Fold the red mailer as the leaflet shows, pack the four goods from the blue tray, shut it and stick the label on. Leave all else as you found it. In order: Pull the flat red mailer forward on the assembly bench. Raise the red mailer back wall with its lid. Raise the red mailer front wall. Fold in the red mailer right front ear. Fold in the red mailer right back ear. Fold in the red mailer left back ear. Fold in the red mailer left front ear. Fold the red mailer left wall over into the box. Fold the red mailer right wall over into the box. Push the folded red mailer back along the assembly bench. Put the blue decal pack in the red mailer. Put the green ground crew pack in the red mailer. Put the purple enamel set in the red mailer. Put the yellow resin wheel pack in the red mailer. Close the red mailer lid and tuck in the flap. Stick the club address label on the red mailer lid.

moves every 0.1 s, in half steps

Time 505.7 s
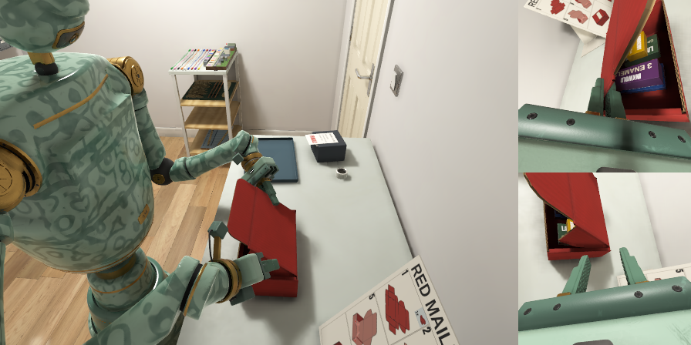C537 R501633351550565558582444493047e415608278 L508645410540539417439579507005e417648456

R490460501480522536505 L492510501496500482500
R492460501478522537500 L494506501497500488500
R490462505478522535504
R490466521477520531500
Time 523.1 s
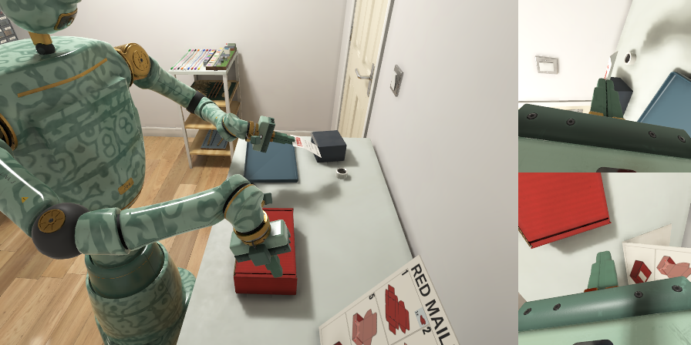C537 R508642354534594498594466495000e418592340 L527635477596528505472596499000e436625536

L459500392500504502500
L457500392500504500500e502542414
L457500394498504500500e500536414
L459500394498504500500e498532410
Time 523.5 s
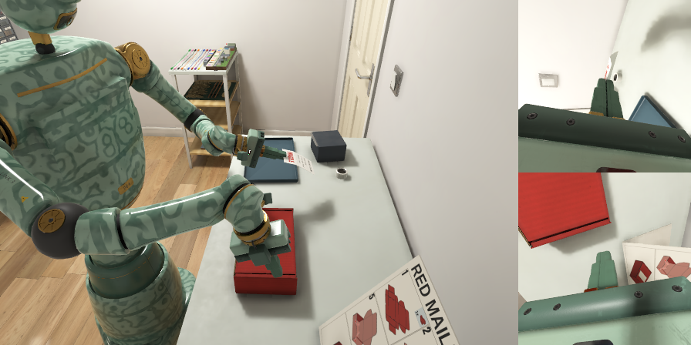C537 R508641354534594498594466495000e418592340 L518635454596529502471596500000e436635517

L459500392500504500500e494528406
L457500392500504500500e492520406
L457498394500504500500e490514406
L457500394500504502500e488510408
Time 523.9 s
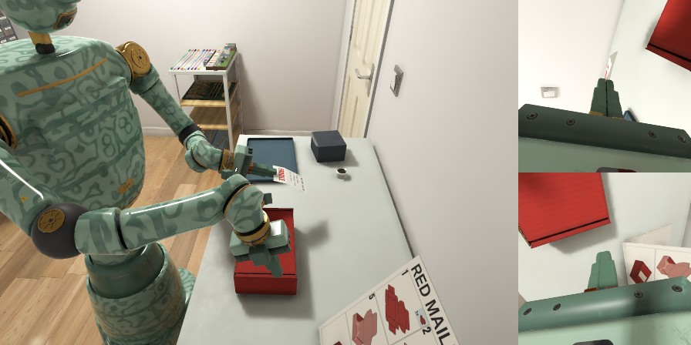C537 R508642354534594498594466495000e418592340 L509635431596529500471596500000e435640498

L459500392500504502500e488504406
L457500392500504500500e486498408
L457500394500504500500e484492410
L457500394498504502500e482486412
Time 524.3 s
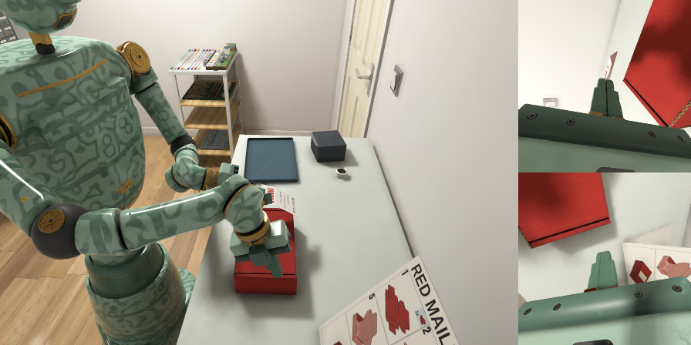C537 R508642354534594498594466495000e418592340 L500635409595530498470595501000e432639478

L459500396498504502500e486478416
L460500402500504500500e490474422
L468500424500504500500
L480500454
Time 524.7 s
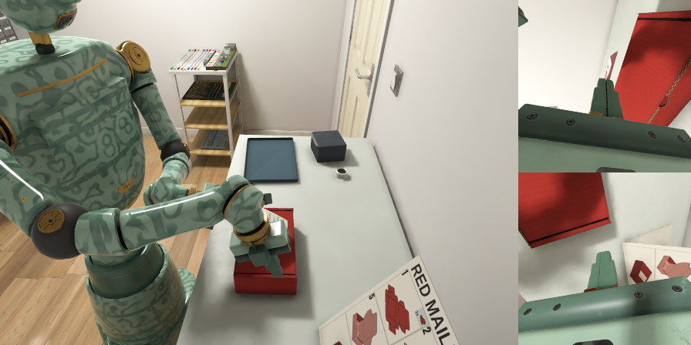C537 R508642354534594498594466495000e418592340 L493635389595530496470595502000e429635461

L492498482
L496498496
L498500500
hold
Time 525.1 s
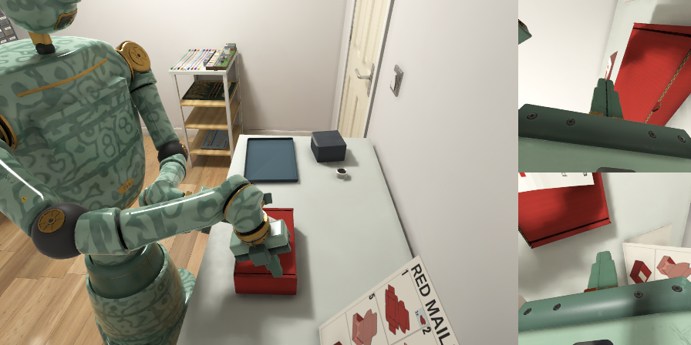C537 R508642354534594498594466495000e418592340 L491635387595531495469595501000e428634459

hold
hold
hold
L502500502
hold
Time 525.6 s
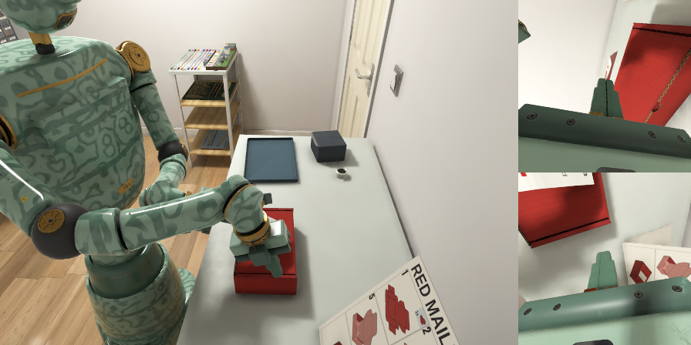C537 R508642354534594498594466495000e418592340 L492635387595531495469595501000e429634459

hold
hold
hold
L498498500e516494504
Le528488506
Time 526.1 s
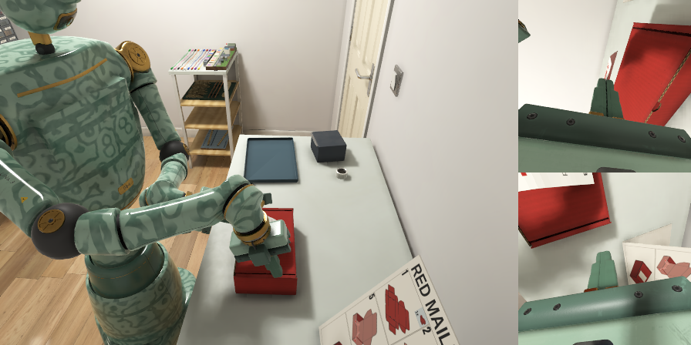C537 R508642354534594498594466495000e418592340 L492635387595530495470595501000e430634460

hold
hold
hold
hold
B503502500
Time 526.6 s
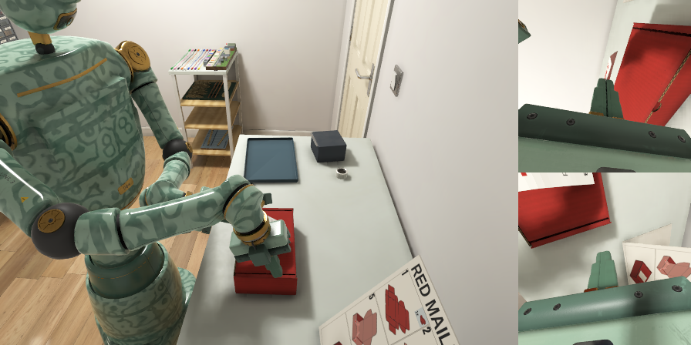C537 R508642354534594498594466495000e418592340 L492635387595531495469595501000e432632460

B507505500
B512508500
B512509500
B508507500
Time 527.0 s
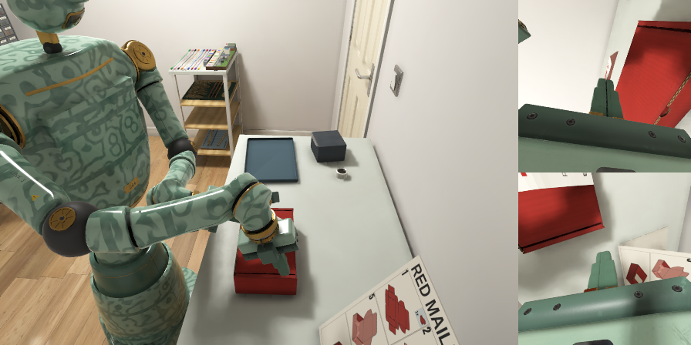C537 R513642355534594498594466495000e423592342 L497636388595531495469595501000e437632461

hold
hold
hold
hold
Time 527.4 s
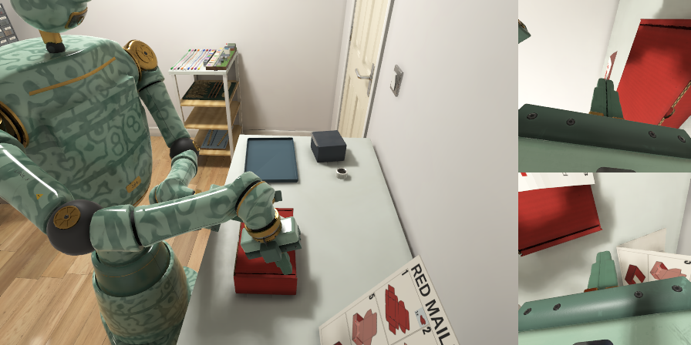C537 R513641355534594498594466495000e424592342 L497635388595531495469595501000e438632462

hold
hold
hold
hold
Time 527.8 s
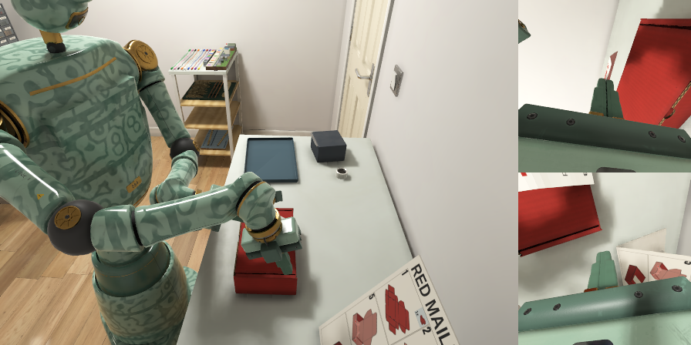C537 R513642356534594498594466495000e424592342 L497635388595531495469595501000e438632462

hold
L482514492
R498498506 L466528484500498500500
R498500532 L468536486
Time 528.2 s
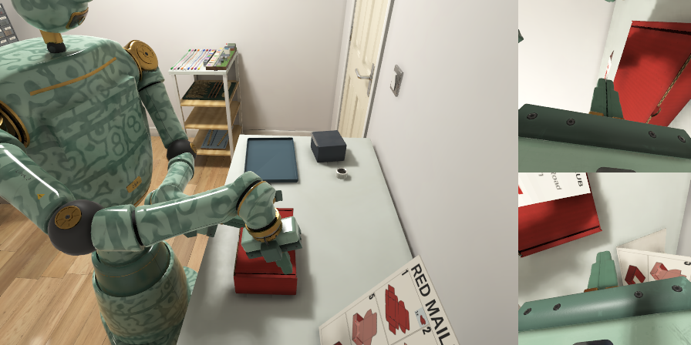C537 R513641356534594498594466495000e424592342 L493639386595531496469595501000e435633460

R496504562 L482538494
R496506590500498500500 L494536500
R496506600 L494530502
R495508604 L494526500
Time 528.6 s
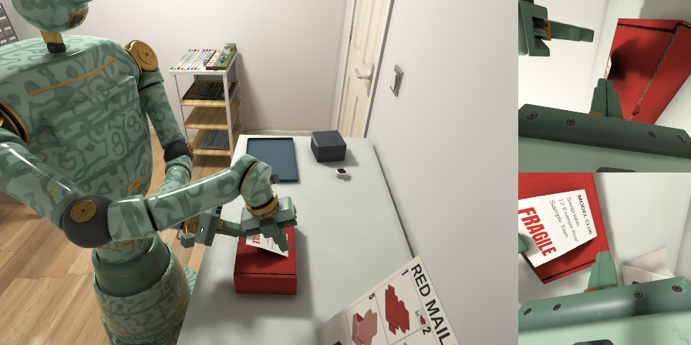C537 R513643375534594498594466495000e426593347 L492646386595530496470595501000e433634460

R495514596 L494524500
R496530568500498500500 L494524500
R496548538 L492522502
R498548512 L492522500e502500500
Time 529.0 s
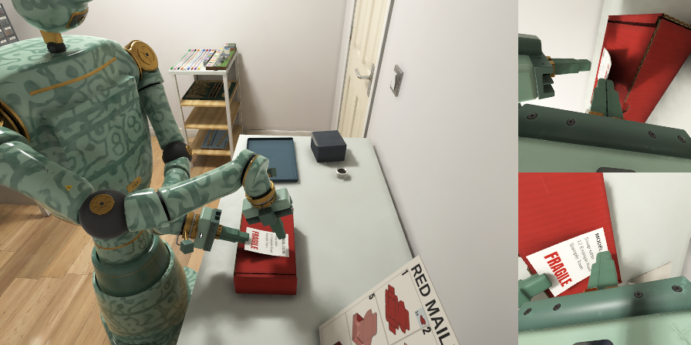C537 R512650387534594498594466496000e428597355 L490651386595531496469595501000e432635460

R500538502 L494518500e508496500
R500528500 L498510500
R498522500
R498512500
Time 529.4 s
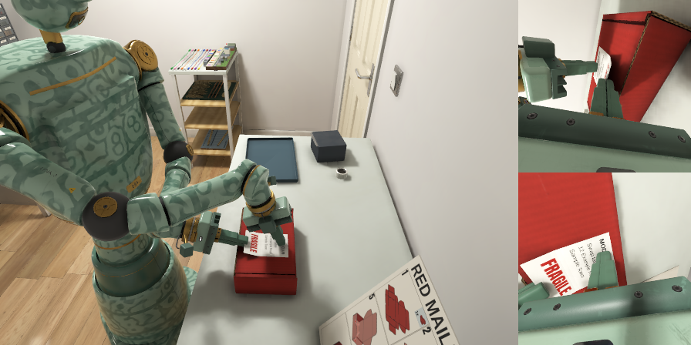C537 R512656387534594499594466496000e428600357 L490654386595531496469595501000e433634460

hold
hold
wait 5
R500504500
R500508500
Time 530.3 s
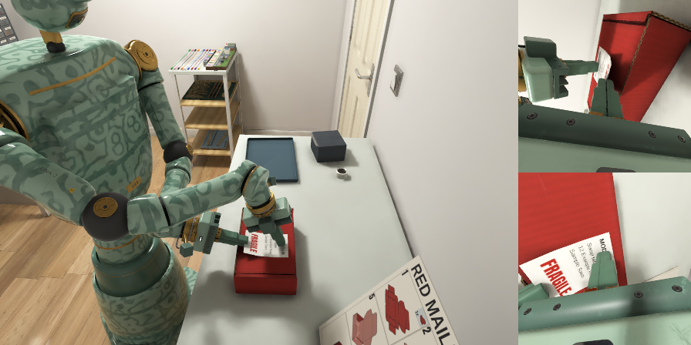C537 R512656387534594499594466496000e428600357 L490653386595531496469595501000e433634460

hold
hold
R500508500 L498496500500500500514
L498492500
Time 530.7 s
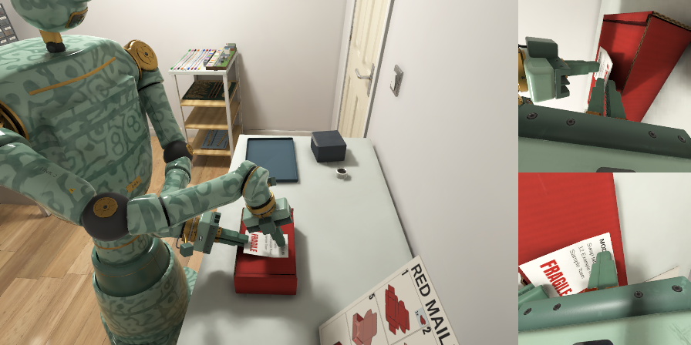C537 R512656387534594499594466496000e428600357 L490653386595531496469595501014e433634460

hold
L496496500
L482496500e496502498
L466494502e494504500
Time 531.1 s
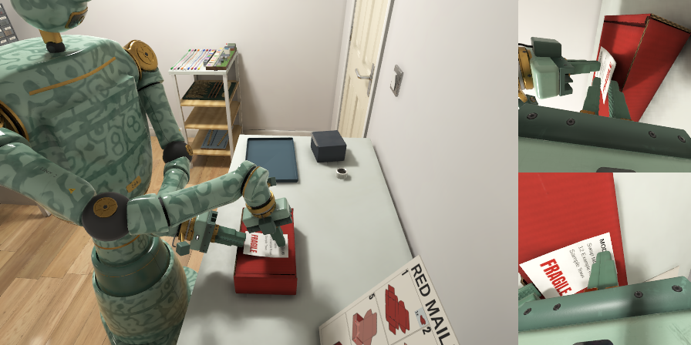C537 R512656387534594499594466496000e428600357 L487652386595531496469595501014e432634460

L468492508500500502500e494506506
R498506500 L482492516500500504514e496510514
R488494502 L500484544502498512500e504518538
R476482502 L512474572502498518513
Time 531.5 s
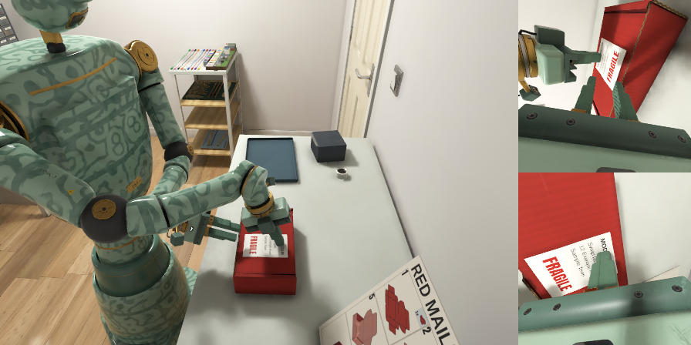C537 R511656387534594499594466496000e427600356 L484649392593536496464593502041e432637464

R460482502 L516468590500500522500
R450494504 L518466596500500522513
R460510502 L518466596502500522500
R478516502 L518466592502498520506e496514552
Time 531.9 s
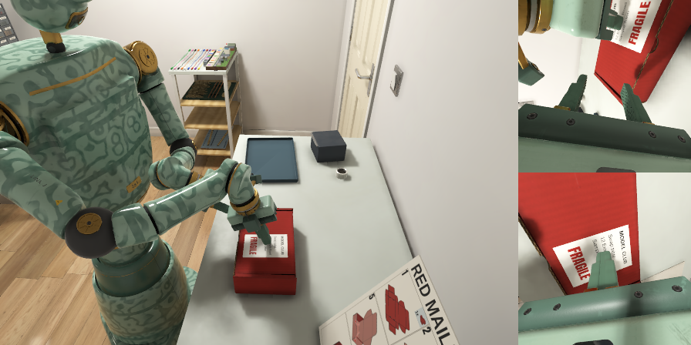C537 R503655387535594498594465496000e423602349 L487643411586551495449586502060e432642479

R494518502 L514474574502498516500e496508536
R496514502 L510482554502498512500e496506522
R488496500 L504488530
R474484500 L502496512
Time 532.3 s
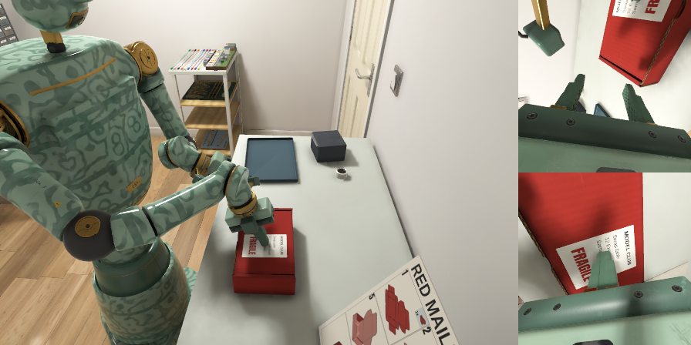C537 R501656388534594498594466496000e422603348 L489639421582557496443582502060e431643485

R460484502
R450494502e480498468 L500498500500500500500
R460508502
R480514502
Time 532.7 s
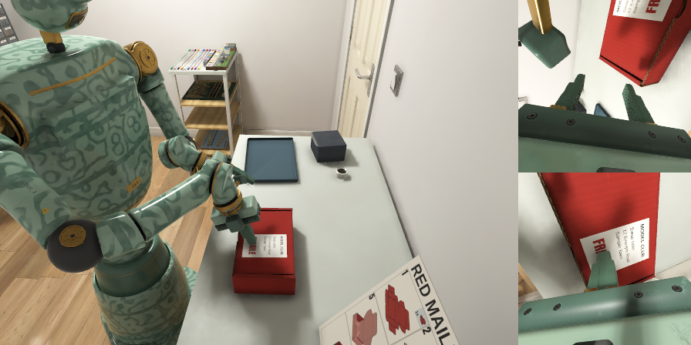C537 R493655388535594498594465496000e418603342 L489639421582557496443582502060e431643485

R494518502
R500516500
R500510500 L498500500
hold
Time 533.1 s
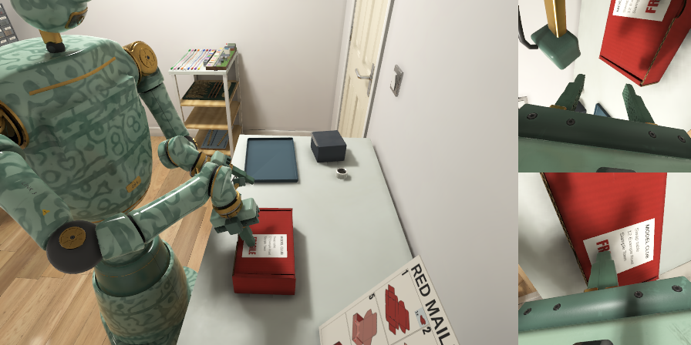C537 R493657388535594498594465496000e418604342 L489639421582557496443582502060e431643485

hold
hold
R500480500
R498452494500500502514
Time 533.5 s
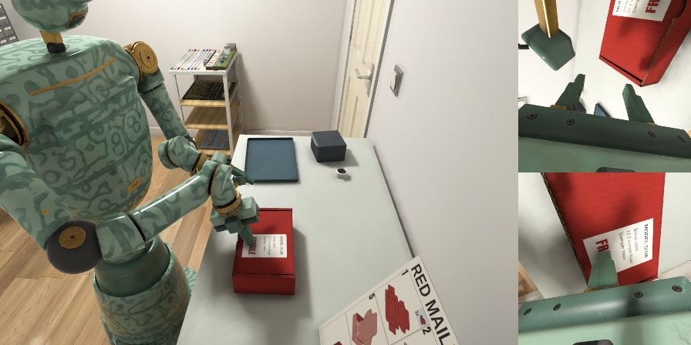C537 R493654388534594499594466496000e418604342 L489639421582557496443582502060e431643485

R494432470500500500500
R486432442500500500521
R482440420
R482452410500500500518
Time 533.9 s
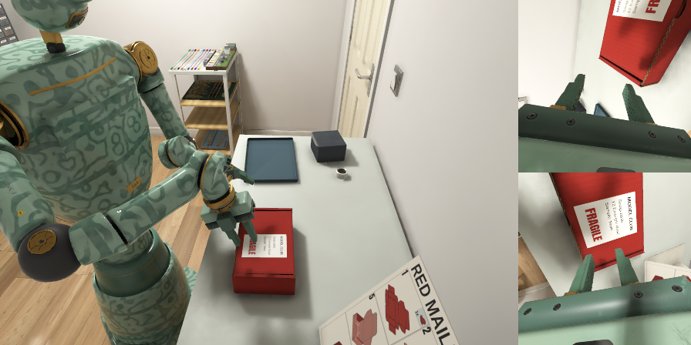C537 R490641375534594499594465496048e415597333 L489639421582557496443582502060e431643485

R480458404
R480460408500500502509
R482466426
R488476446
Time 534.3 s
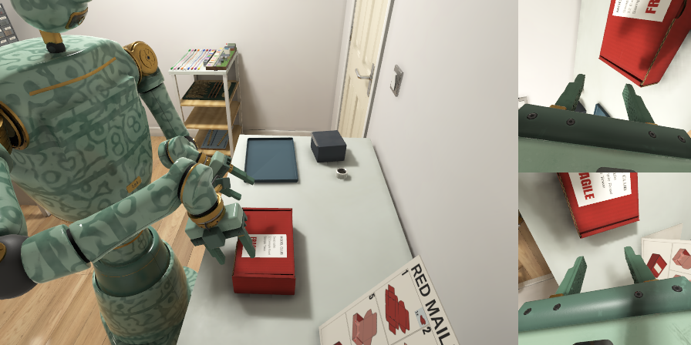C537 R486634358534594499594466496061e406592323 L489639421582557496443582502060e431643485

R494488472
R498496492
hold
hold
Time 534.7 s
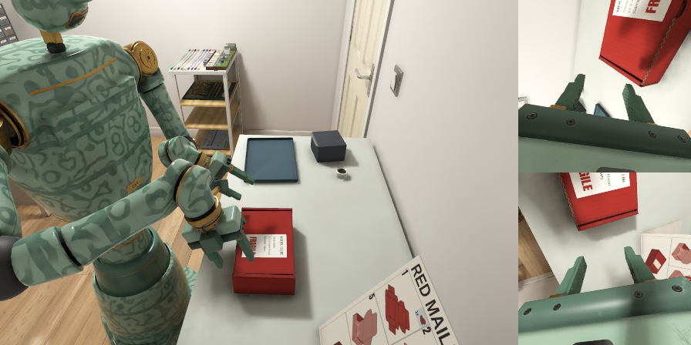C537 R486633356534594499594466496061e404591321 L489639421582557496443582502060e431643485

hold
hold
hold
hold
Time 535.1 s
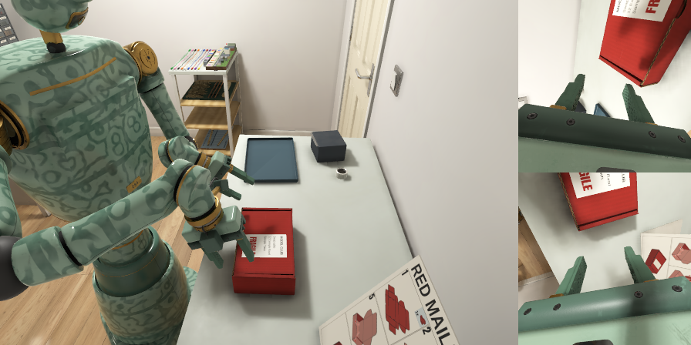C537 R486633356534594498594466496061e404591322 L489639421582557496443582502060e431643485

hold
hold
hold
hold
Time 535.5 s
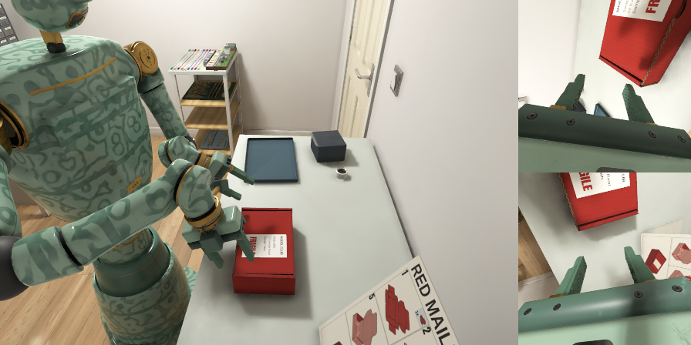C537 R486633356534594498594466496061e404591322 L489639421582557496443582502060e431643485

done
